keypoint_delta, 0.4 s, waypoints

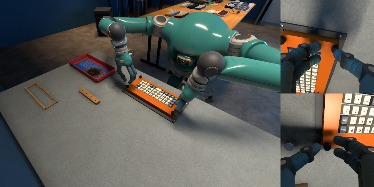R -59 433 554, 15 98 -12, 83 -19 -52, 21, tips 0 -20 146, 12 18 147, -12 18 146. L 168 433 370, -16 98 15, -54 4 -84, 20, tips 0 19 145, 12 -18 147, -12 -18 147. Base. Camera 501, 1 69 72, 100 -1 0

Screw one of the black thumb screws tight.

R507499483473499480492509547t500500500i500500500m500499500 L483500504535506471501503492t500500500i500500500m500500500
